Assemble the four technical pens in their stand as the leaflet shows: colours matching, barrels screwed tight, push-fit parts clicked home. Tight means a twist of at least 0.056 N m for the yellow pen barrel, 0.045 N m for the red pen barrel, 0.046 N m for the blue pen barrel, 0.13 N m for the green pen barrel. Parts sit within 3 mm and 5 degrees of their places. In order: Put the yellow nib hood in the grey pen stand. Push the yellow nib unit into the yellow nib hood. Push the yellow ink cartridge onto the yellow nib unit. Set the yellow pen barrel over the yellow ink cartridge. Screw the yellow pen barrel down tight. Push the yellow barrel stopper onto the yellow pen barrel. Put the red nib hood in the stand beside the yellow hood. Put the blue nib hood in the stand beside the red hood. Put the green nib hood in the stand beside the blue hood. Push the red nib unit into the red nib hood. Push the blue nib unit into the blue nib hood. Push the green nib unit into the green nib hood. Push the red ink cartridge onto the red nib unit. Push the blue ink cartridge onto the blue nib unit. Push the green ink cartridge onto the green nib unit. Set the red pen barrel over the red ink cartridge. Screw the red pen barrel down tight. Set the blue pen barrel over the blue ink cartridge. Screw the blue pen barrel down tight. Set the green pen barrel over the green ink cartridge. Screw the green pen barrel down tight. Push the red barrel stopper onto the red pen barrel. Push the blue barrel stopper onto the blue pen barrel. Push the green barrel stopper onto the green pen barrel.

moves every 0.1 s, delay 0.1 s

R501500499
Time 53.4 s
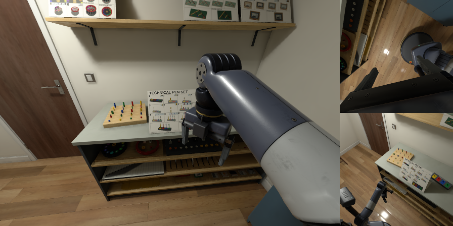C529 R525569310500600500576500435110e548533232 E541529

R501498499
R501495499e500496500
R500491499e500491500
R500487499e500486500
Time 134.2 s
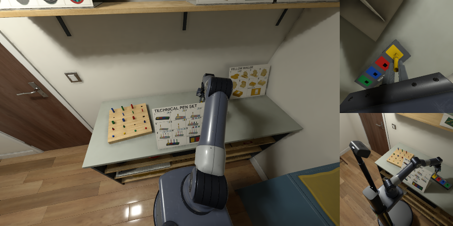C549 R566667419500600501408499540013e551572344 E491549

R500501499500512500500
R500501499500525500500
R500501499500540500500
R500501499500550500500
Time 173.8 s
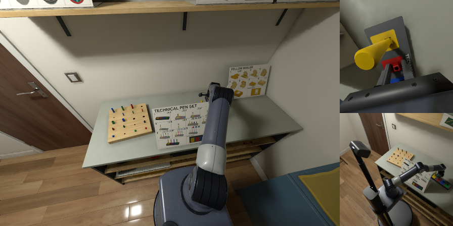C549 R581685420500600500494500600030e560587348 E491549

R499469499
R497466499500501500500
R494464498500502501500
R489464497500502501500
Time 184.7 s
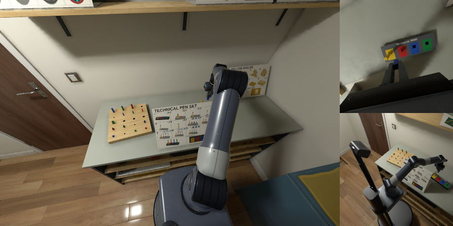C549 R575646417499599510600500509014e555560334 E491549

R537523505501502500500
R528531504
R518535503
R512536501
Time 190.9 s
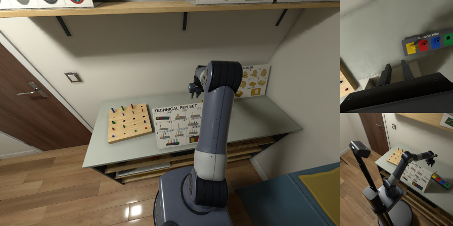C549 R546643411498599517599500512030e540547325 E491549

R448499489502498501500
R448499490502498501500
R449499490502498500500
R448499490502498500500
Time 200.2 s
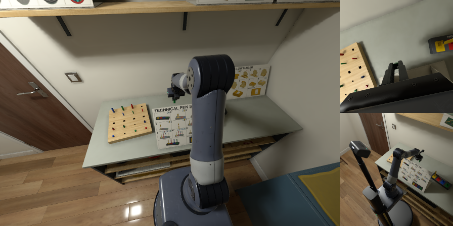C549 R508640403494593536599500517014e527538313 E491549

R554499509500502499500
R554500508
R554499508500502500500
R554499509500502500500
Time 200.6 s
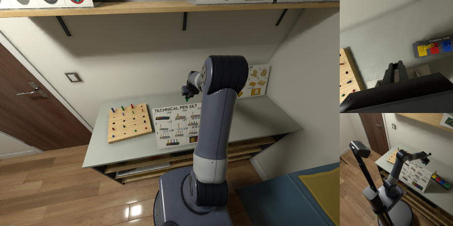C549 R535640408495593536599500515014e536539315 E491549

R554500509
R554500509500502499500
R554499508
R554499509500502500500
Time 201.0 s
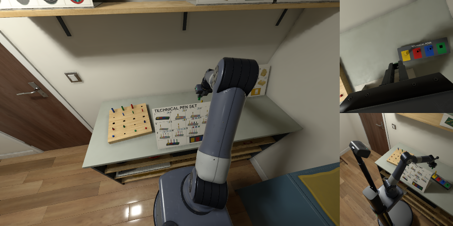C549 R558640412495593535599500512014e546543319 E491549

R553499509500502500500
R553500508500502500500
R554500508
R553501508500502499500
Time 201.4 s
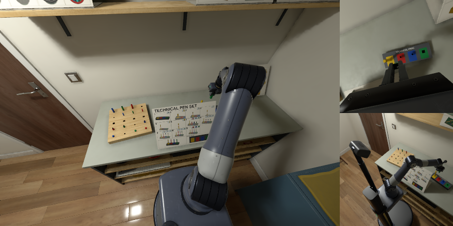C549 R582640417496593535600501510014e557550324 E491549

R551505508
R544515507501502500500
R537525506
R526532505
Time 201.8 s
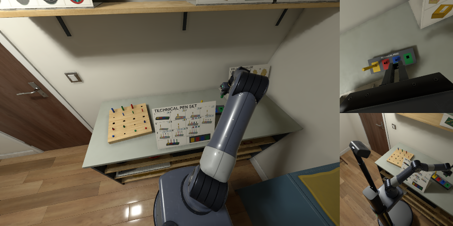C549 R602642420497594535600500508014e569560329 E491549

R518536503
R512537501500501499500
R508537500
R504535500
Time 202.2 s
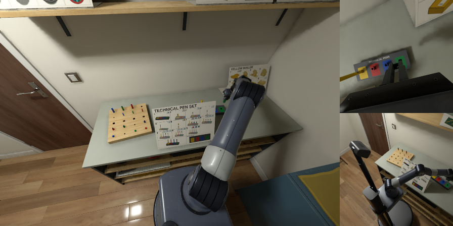C549 R613660422497593535600500506014e575572334 E491549

R502532500
R501525499
R500517499
R500508499
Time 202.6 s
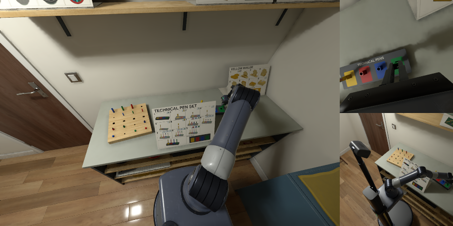C549 R615674423498593535600500506014e577580337 E491549

hold
hold
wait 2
R499499499
R498499498
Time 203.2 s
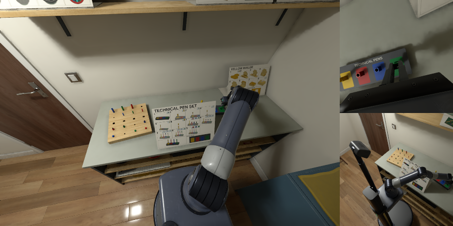C549 R615676423498593536600500506014e578581337 E491549

hold
R499499499
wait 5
R499501500
R499504501
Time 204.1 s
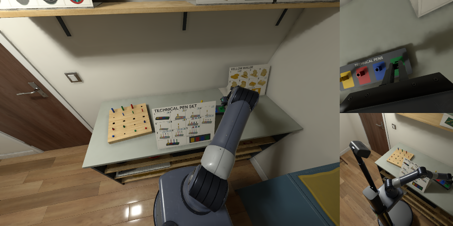C549 R615676423498593536600500506014e578581337 E491549

R500505500
R500506499
R500507499
R499508499
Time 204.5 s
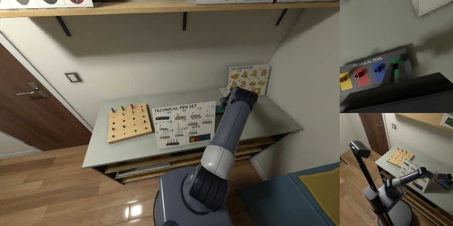C549 R615678423498593535600500506014e578583338 E491549

R499507499
R500507499
R500506499
R500503499
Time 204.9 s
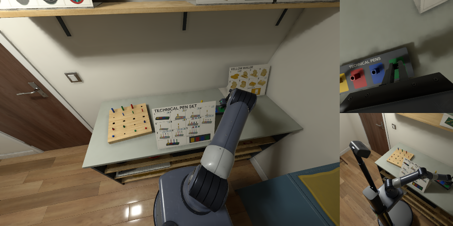C549 R614683423498593535600500506014e578585339 E491549

hold
hold
R499500499500499500516
hold
hold
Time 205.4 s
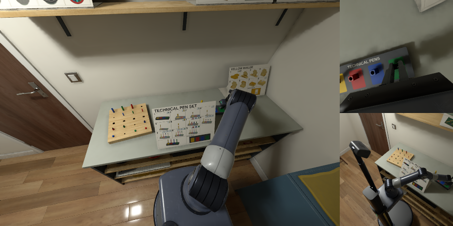C549 R614684423498593536600500506017e578586339 E491549

hold
hold
hold
R500487499
R500475499
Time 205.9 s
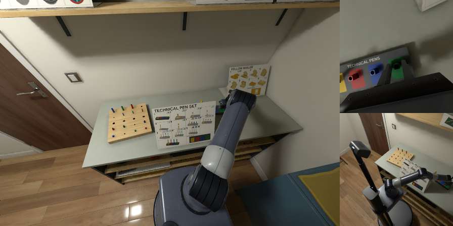C549 R614684423497593535600500507030e578586339 E491549

R500468499
R498467499
R497464498
R495463498
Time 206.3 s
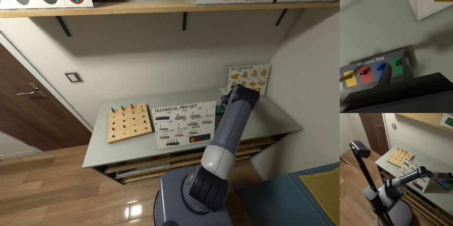C549 R614673423498593536600500507030e577579337 E491549

R493462497
R489461496500499500500
R483461495499498500500
R476463494499497500500
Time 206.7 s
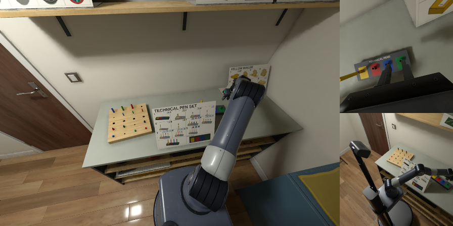C549 R611655422497593536600500507030e573569333 E491549

R465471491499496500500
R456479488499495500500
R450489486498494500500
R447496486498494500500
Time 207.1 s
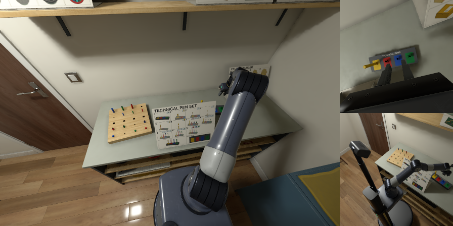C549 R597642419496594534599500513030e565556327 E491549

R447500486498494500500
R447500486498493500500
R448499486498493500500
R447499486498494500500
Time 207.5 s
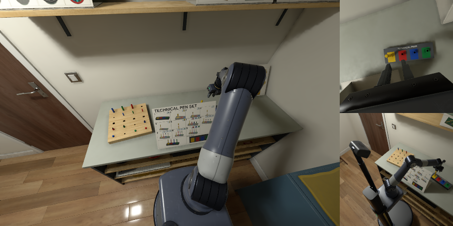C549 R574641412493595531597500523030e554547322 E491549

R447500485498494500500
R446500485498494500500
R447499486498494500500
R448499486498494500500
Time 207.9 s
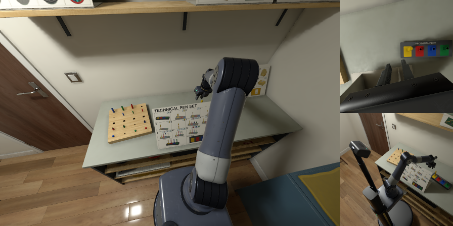C549 R553642407491596528595500530030e543542318 E491549

R448500486498494500500
R447499486499493500500
R447499486499493499500
R448499486498494499500
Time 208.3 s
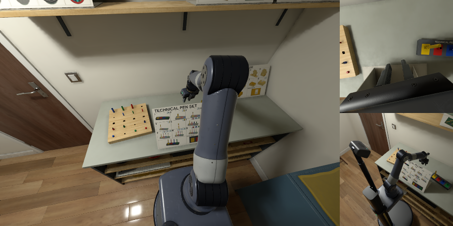C549 R527641400489596524591500541030e534539314 E491549

R448500486498494500500
R449500486498494500500
R448500486498494500500
R447499486499494500500
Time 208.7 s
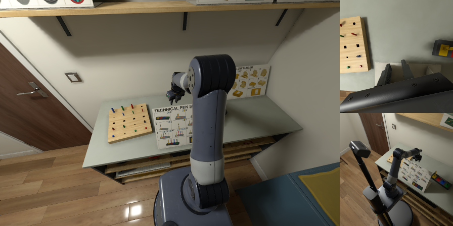C549 R504642394489597520587500549030e525538312 E491549

R448499486499494500500
R449499486498494500500
R449500487498494499500
R448500487499494499500
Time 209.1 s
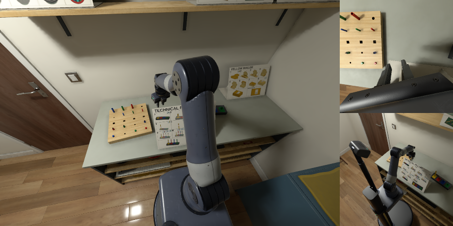C549 R483641388488598518583500556030e515539311 E491549

R448499486499494500500
R448499486498494500500
R449499486498493499500
R448499486499493499500
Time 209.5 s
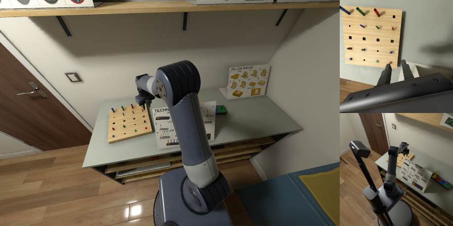C549 R457642382489598514577500564030e505543311 E491549

R448499486499494500500
R448500486499494500500
R449499486499494499500
R449499486499494499500
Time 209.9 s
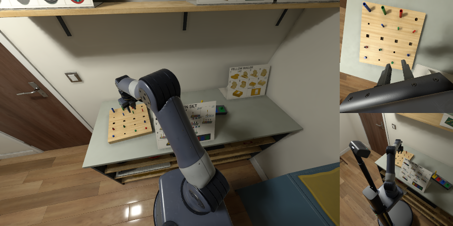C549 R436642376489599511571500570030e493549312 E491549

R449500487499494499500
R450502487499494499500
R454509488499495500500
R460518489499495500500
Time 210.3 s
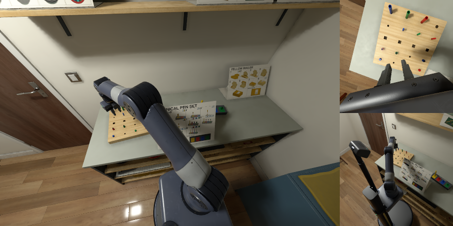C549 R411642369491599508563499577030e479561312 E491549

R469527491499496500500
R477534493499497500500
R486536496500498500500
R491536498
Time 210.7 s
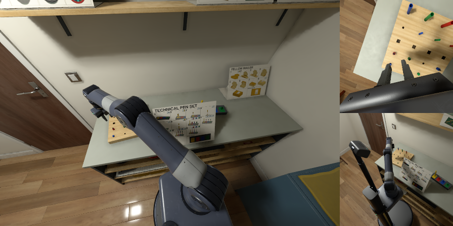C549 R397652365492599506559500581030e468576313 E491549

R495535498
R497533498500499501500
R499525499
R500517499
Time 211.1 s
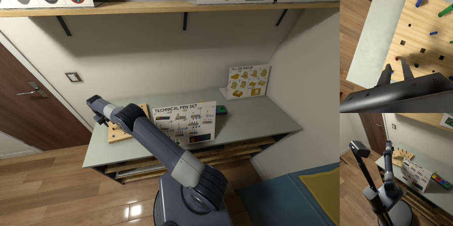C549 R393670364492599506557500582030e464586315 E491549

R501508499
hold
hold
hold
hold
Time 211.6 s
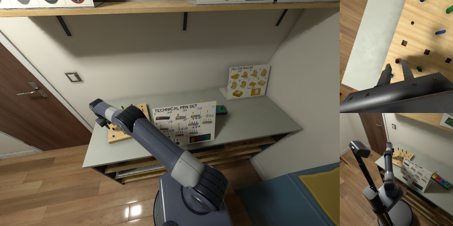C549 R393675364491599506557500582030e464588315 E491549

R502499499
R503498500
hold
hold
hold
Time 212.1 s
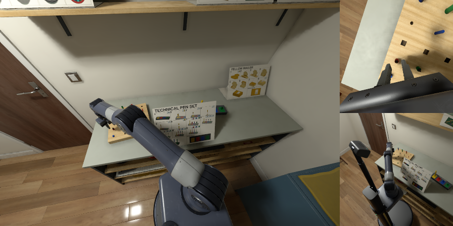C549 R393674365491599506557500582030e464588315 E491549

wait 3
R501507499
R501515498
R501518498
R501516499
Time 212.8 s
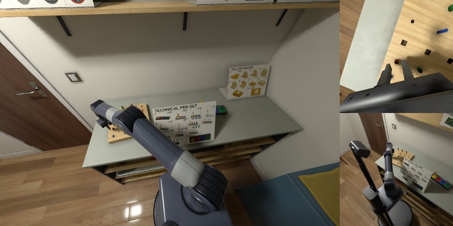C549 R393678364491599506557500582030e464589315 E491549

R501513500
R500509500
R501505499
hold
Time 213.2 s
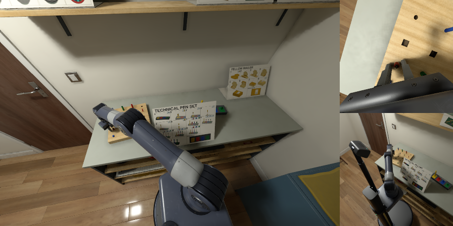C549 R393684364491599506557500582030e463593316 E491549

hold
R501498500500500500470
hold
R501499499
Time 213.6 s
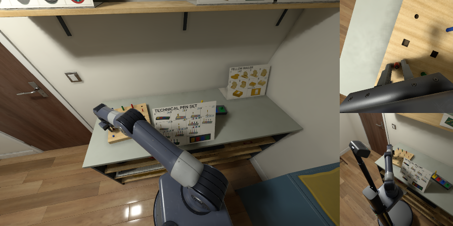C549 R393685364491599506557500582026e463594316 E491549

hold
hold
hold
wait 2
R501489499
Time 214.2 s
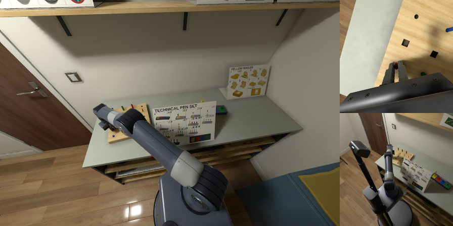C549 R393685364491599506557500582012e463594316 E491549

R501478499
R501472499
R502472499
R503471500
